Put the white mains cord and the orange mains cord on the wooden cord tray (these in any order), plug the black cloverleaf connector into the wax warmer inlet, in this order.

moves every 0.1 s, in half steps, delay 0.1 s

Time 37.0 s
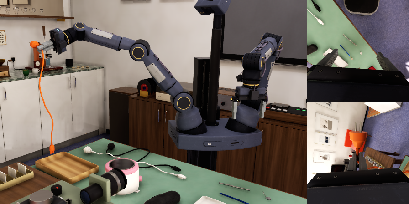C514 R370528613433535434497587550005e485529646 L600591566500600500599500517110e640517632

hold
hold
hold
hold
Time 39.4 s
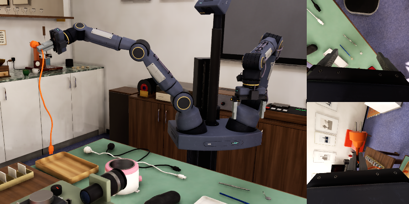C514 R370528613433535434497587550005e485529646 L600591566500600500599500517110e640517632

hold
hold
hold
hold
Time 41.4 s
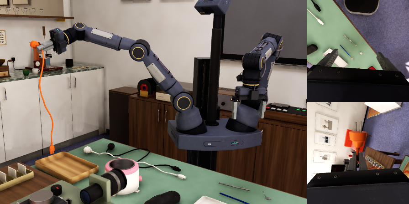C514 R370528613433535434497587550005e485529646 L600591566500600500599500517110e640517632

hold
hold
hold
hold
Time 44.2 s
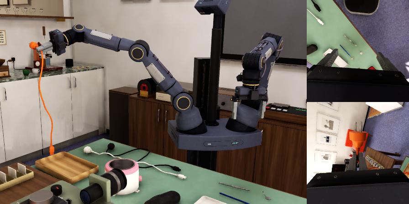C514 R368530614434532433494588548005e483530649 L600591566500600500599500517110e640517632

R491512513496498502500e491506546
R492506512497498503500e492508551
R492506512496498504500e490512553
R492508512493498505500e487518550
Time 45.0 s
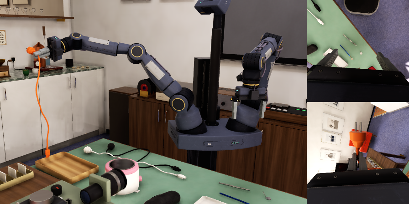C514 R363536619434525429489590543005e478537668 L600591566500600500599500517110e640517632

R489542512504502496500
R492558512511506491500
R496572510519510485500
R503582508527512479500
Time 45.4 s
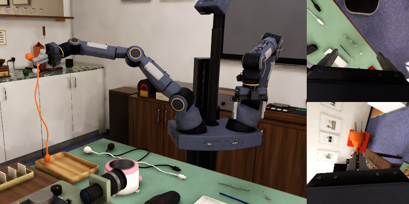C514 R360545621434530431492589546005e476539670 L600591566500600500599500517110e640517632

R513588501536516468500
R525590493540520461500
R536586481540522458500
R548584467536522460500
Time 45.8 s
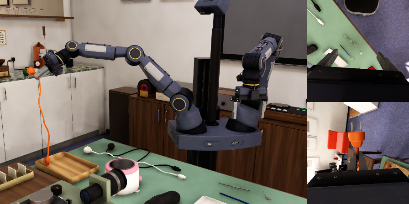C514 R363567620438563453521570568005e476536658 L600591566500600500599500517110e640517632

R554576451525520469500
R559574440518518473500
R557578438515514474500
R550586443513512474500
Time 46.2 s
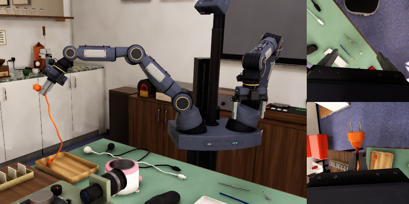C514 R373582610449582473544552574005e478535649 L600591566500600500599500517110e640517632

R541596454510512474500
R533604465507508474500
R524608476507506474500
R516608485506504476500
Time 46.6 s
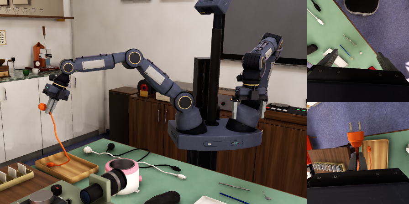C514 R382606599467593484560534573005e472544639 L600591566500600500599500517110e640517632

R511594491504502480500
R510574495503502484500
R508550497501502490500
R504524498500500494500
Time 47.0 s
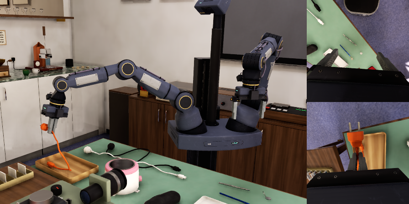C514 R384626596481597488565522573005e466555635 L600591566500600500599500517110e640517633

R501506501
R501500501
hold
hold
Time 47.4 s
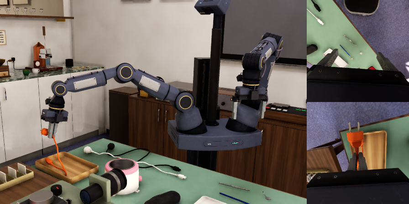C514 R384628596482598488565521573005e465556635 L600591566500600500599500517110e640517633

hold
hold
R504508504503494500500
R510522504505484497500
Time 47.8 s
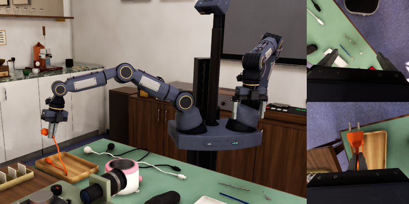C514 R384628596482598488565521573005e465556635 L600591566500600500599500517110e640517632

R519542506510470495500
R522558509511458494500
R525570508512454492500
R526570507512456492500
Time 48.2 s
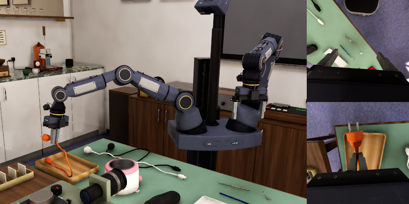C514 R387637597488599491549514586005e464560634 L600591566500600500599500517110e640517632

R526562501512464492500
R524558500509470492500
R521550500505476494500
R520546499504480496500
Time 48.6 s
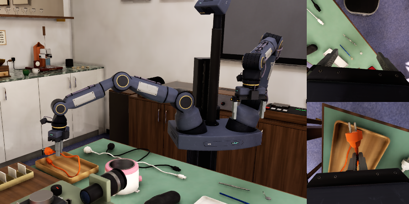C514 R392652597496600497523504597005e461567632 L600591566500600500599500517110e640517632

R515536498504486496500
R511526499503490497500
R507512501501494499500
R503504503
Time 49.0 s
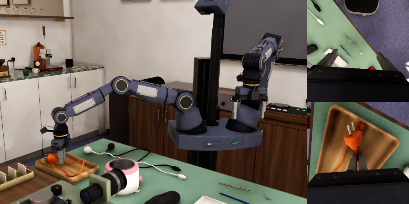C514 R395660596499600500512500599005e460572631 L600591566500600500599500517110e640517633

hold
hold
R500498503500500500521
hold
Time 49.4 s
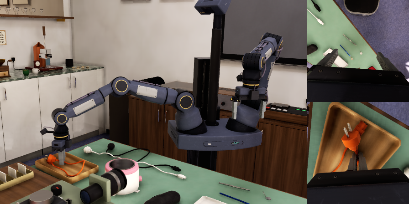C514 R396661596499600500511500599005e460572631 L600591566500600500599500517110e640517633

R503500503
R503500503
hold
hold
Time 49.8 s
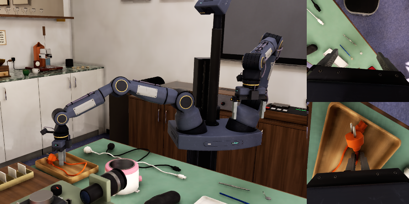C514 R396661597500600500511500599026e460572631 L600591566500600500599500517110e640517632

hold
hold
hold
hold
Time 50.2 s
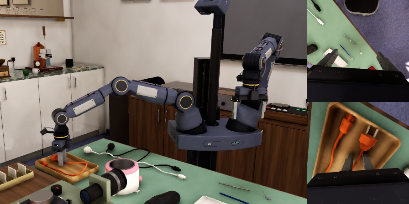C514 R396661597500600500511500599026e460572631 L600591566500600500599500517110e640517632

R500496500
hold
hold
hold
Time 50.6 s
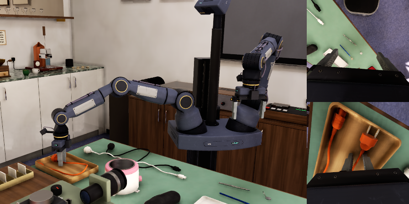C514 R395661596500600500511500599026e460573631 L600591566500600500599500517110e640517633

hold
R501482501
R501462501
R501438501
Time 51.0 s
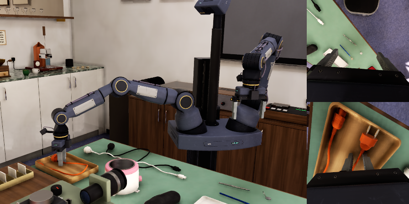C514 R395660596500600500511500599026e460572631 L600591566500600500599500517110e640517633

R506422505
R524422521500504500500
R544434541501510499500
R565458560500514500500e536406550
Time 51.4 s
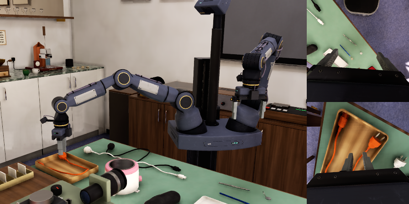C514 R399643599499600500513500599026e466556635 L600591566500600500599500517110e640517632

R576484570499514499500
R582494576499516499500
R582494573501516499500
R582494573501516499500
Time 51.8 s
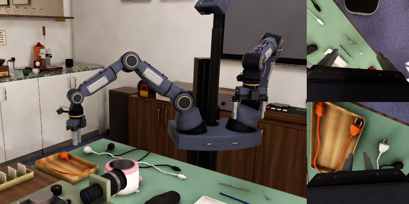C514 R415640614499600500524500597026e476537645 L600591566500600500599500517110e640517632

R578502572499516499500
R559528555499512499500
R536554535501506499500
R518558516501502499500
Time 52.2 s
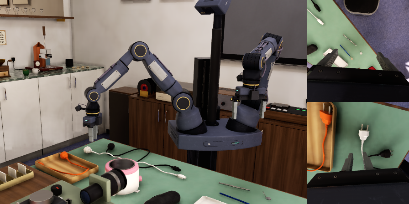C514 R428642626499600499533501594026e482530648 L600591566500600500599500517110e640517632

R507542507
R503520503
hold
hold
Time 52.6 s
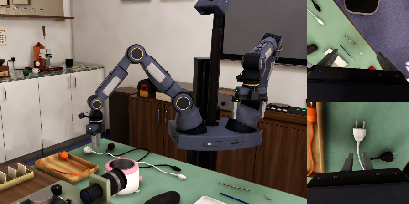C514 R430651627500600500534500594026e479534648 L600591566500600500599500517110e640517632

hold
R500510503500502500500
R499522501
R499536501500504500500
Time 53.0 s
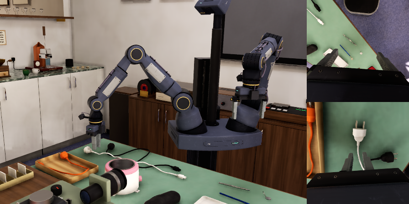C514 R430653628500600500535500594026e478535648 L600591566500600500599500517110e640517632

R499540501500504500500
R500536503500504500500
R500526503
R500514503
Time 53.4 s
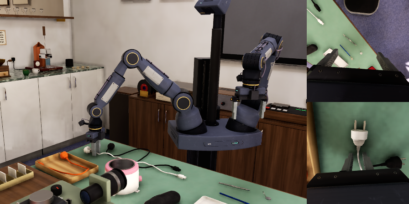C514 R430661628500600500537499593026e474540647 L600591566500600500599500517110e640517632

hold
R501498501499500501503
R501498501500500500474
hold
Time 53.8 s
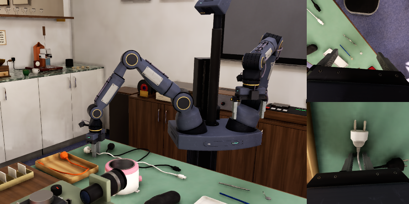C514 R430663628500600500538500593026e473541647 L600591566500600500599500517110e640517632

hold
hold
hold
hold
hold
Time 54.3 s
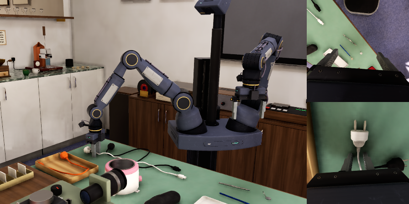C514 R430663627500600500538499593025e473541647 L600591566500600500599500517110e640517632

hold
hold
hold
hold
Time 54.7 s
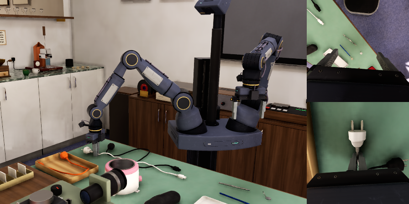C514 R430663628500600501538499593004e473541647 L600591566500600500599500517110e640517632

hold
R500480503497502503500
R500456503495502506500
R501428501491504510500
R500406500489504512500
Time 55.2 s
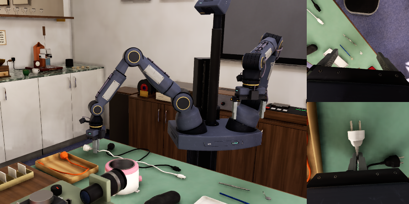C514 R430656628497600498539503592004e475538648 L600591566500600500599500517110e640517632

R499396501488504513500
R499394501488504513500
R499388501488506513500
R499378501487506515500
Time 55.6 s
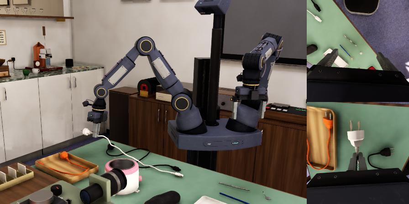C514 R429631628485598489542517589004e495521651 L600591566500600500599500517110e640518632

R497374500487504515500
R497370500487504515500
R496366499485504516500
R499372499485504516500
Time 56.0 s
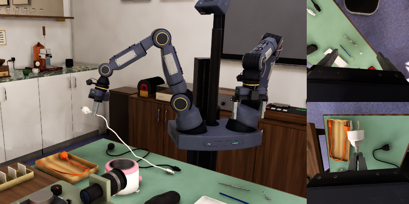C514 R429606627474595481542529586004e510514649 L600591566500600500599500517110e640518632

R500374497487504515500e568482493
R501380496487504515500
R501386493487502515500
R502392494490502515500
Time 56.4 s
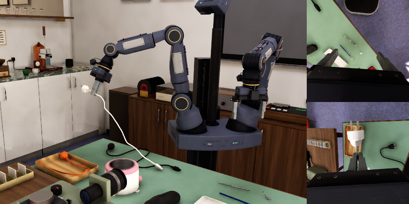C514 R428580626463589472540542581004e525510646 L600591566500600500599500517110e640517632

R505402491490502515500
R506408490488502513500
R508414488489500512500
R511420488492500512500
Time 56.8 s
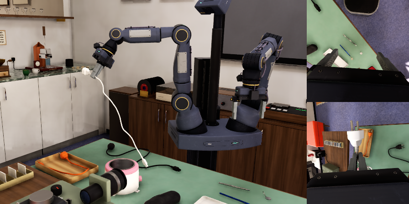C514 R429556623453581465535554577004e535509646 L600591566500600500599500517110e640517632

R506428487492500512500
R502430489491500513500
R495436488489500512500
R488444489489498512500
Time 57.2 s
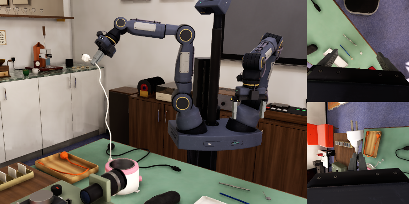C514 R430541619446574461530561573004e539508647 L600591566500600500599500517110e640517632

R477450493492498512500
R470456495492498512500
R460464497491498510500
R452470500491498510500
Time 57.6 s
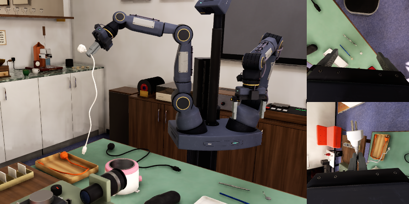C514 R424533618441568456524567570004e536508648 L600591566500600500599500517110e640517632

R442476502491498510500
R435480504491498510500
R431488506492498509500
R427492507492496509500
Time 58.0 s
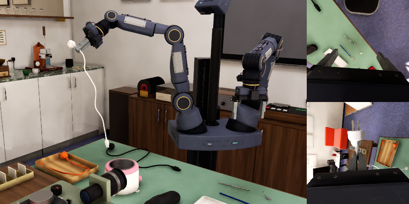C514 R409528618437560450518573566004e522510649 L600591566500600500599500517110e640517632

R427494507492496509500
R428496509492498509500
R431496508492498509500
R437496508493498507500
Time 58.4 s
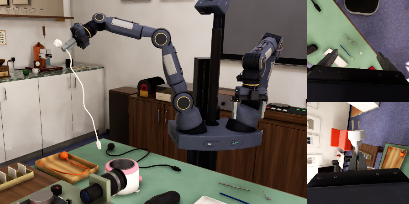C514 R392528619435553446512578562004e506515648 L600591566500600500599500517110e640517632

R445496508495498506500e442528508
R450496509495498506500
R457496510495500506500
R465496504496498504500
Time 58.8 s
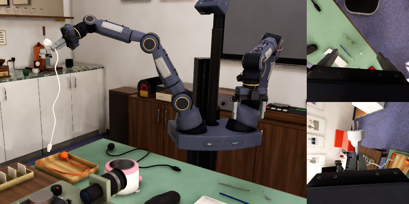C514 R382528620434549443508580560004e497520649 L600591566500600500599500517110e640517632

R475496504496498504500
R482498505
R489496504
hold
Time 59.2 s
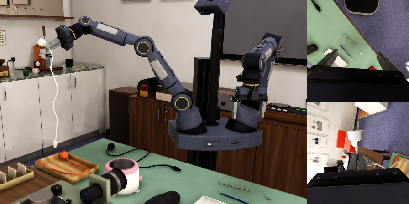C514 R376528620434547442506581558004e489525651 L600591566500600500599500517110e640517632

R500496503
hold
hold
hold
